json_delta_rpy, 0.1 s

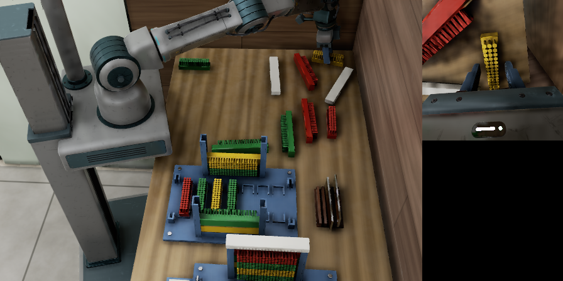R 757 239 831, 17 -9 -98, 48 88 1, 44. Base. Camera 166 -1020 1928, 8 65 -75, 98 -18 -4

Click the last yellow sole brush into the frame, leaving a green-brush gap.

{"arm": {"position": {"x": 0.3, "y": 0.1, "z": -1.9}}}
